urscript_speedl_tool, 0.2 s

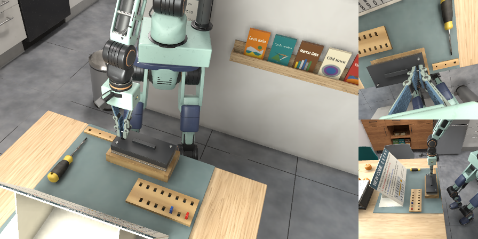R -110 751 737, 1 100 -1, -95 1 32, 7. Base. Camera 864, 6 68 73, 100 -9 0

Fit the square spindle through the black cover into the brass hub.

speedl(in_tool([0.000, 0.000, 0.000, -0.01, -0.03, 0.00]), a=5)
rq_move(224)
set_base([0.000, 0.000, 0.00])
